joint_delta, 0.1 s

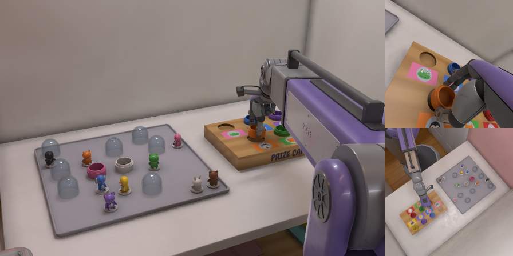R joints 58 84 131 1 -47 -2, 444 -602 77, 0 0 -100, 55 -84 0, 42, tips 15 16 122, 24 72 123, 7 73 123, -8 28 65, -17 31 56. Torso joints 641. Base. Camera 60 447 605, 44 -78 -43, -87 -49 0

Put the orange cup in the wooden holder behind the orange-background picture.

R499499501499501501485t502520495i499491498m500489497r500501498l501500501 B500500500
